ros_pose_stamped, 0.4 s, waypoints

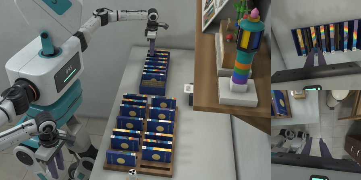R 270 -350 181, 0 0 -100, 0 -100 0, 32. L 297 694 111, 0 0 -100, 21 -98 0, 14. Base. Camera 841 -971 1191, -29 73 -62, 93 36 -1
right_pose: {position: {x: 0.2696, y: -0.3495, z: 0.1810}, orientation: {x: 1.000, y: 0.000, z: 0.000, w: 0.000}}
right_gripper: {position: 0.0321}
left_pose: {position: {x: 0.2966, y: 0.6937, z: 0.1109}, orientation: {x: -0.994, y: -0.105, z: -0.001, w: 0.002}}
left_gripper: {position: 0.0141}
base: {forward: 0.0000, left: 0.0000, turn_left: 0.000}

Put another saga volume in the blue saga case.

right_pose: {position: {x: 0.2695, y: -0.3497, z: 0.1809}, orientation: {x: 1.000, y: 0.000, z: 0.000, w: 0.000}}
left_pose: {position: {x: 0.2966, y: 0.6937, z: 0.1039}, orientation: {x: -0.994, y: -0.105, z: -0.001, w: 0.002}}
left_gripper: {position: 0.0291}
base: {forward: 0.0000, left: -0.0001, turn_left: 0.000}
